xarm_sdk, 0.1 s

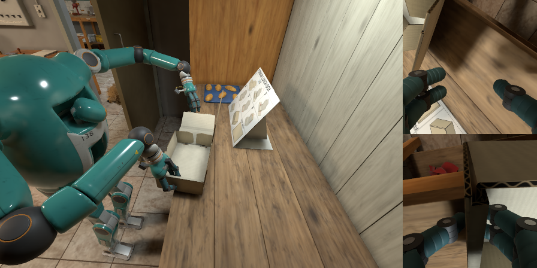R 481 -118 35, 36 3 -93, 3 100 4, 4, tips 0 -10 144, 12 11 146, -12 10 145. L 491 327 88, 32 -53 -78, -40 67 -62, 53, tips 0 35 145, 12 -35 146, -12 -34 147. Base. Camera 614 -509 599, -8 78 -62, 99 11 2
right.set_servo_cartesian([480.9, -118.2, 35.1, 177.4, 20.9, 177.5])
right.set_gripper_position(24)
right.move_thumb(0.0, -10.5, 144.4)
right.move_index(11.5, 10.6, 145.6)
right.move_middle(-11.5, 9.7, 144.9)
left.set_servo_cartesian([491.4, 327.5, 88.2, -141.4, 0.2, -149.4])
left.set_gripper_position(356)
left.move_thumb(0.0, 35.3, 145.2)
left.move_index(11.5, -34.9, 146.5)
left.move_middle(-11.5, -34.2, 146.9)
base.move(0.0, 0.0, 0.0)

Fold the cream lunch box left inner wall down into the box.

right.set_servo_cartesian([480.3, -119.0, 33.2, 177.4, 20.9, 177.5])
right.set_gripper_position(0)
right.move_thumb(0.0, 10.6, 132.9)
right.move_index(11.5, -3.8, 138.8)
right.move_middle(-11.5, -10.2, 134.0)
left.set_servo_cartesian([490.8, 326.7, 85.7, -141.5, 0.2, -149.4])
left.move_thumb(0.0, 35.5, 145.2)
left.move_index(11.5, -35.1, 146.9)
left.move_middle(-11.5, -33.9, 147.4)
base.move(-0.1, 0.0, 0.0)
